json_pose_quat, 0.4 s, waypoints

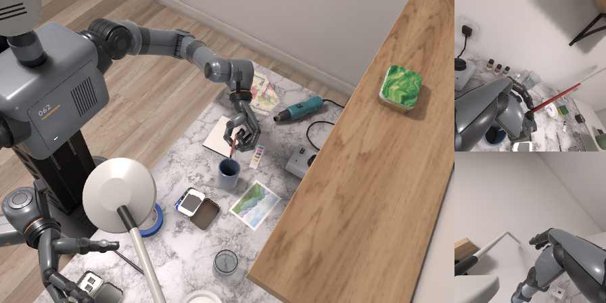R 525 -289 380, 93 37 -9, 38 -88 29, 96, tips 17 -13 122, 29 106 124, 6 107 125, -18 107 121. L 545 164 238, -3 -93 -36, -95 -9 29, 0, tips 17 -36 108, 25 -53 109, 6 -45 63, -14 -43 56. Camera 752 -339 1062, -22 50 -84, 84 53 9
{"right": {"position": [0.525, -0.289, 0.380], "rotation": [0.027, -0.697, -0.243, -0.674], "gripper": 0.096, "thumb": [0.017, -0.013, 0.122], "index": [0.029, 0.106, 0.124], "middle": [0.006, 0.107, 0.125], "ring": [-0.018, 0.107, 0.121]}, "left": {"position": [0.545, 0.164, 0.238], "rotation": [0.464, 0.661, -0.492, 0.326], "gripper": 0.000, "thumb": [0.017, -0.036, 0.108], "index": [0.025, -0.053, 0.109], "middle": [0.006, -0.045, 0.063], "ring": [-0.014, -0.043, 0.056]}}

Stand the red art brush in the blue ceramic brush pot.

{"right": {"position": [0.525, -0.289, 0.379], "rotation": [0.028, -0.698, -0.242, -0.674]}, "left": {"position": [0.545, 0.162, 0.179], "rotation": [0.431, 0.669, -0.511, 0.324], "thumb": [0.019, -0.042, 0.105], "index": [0.025, -0.048, 0.106], "middle": [0.006, -0.045, 0.064], "ring": [-0.013, -0.042, 0.057]}}
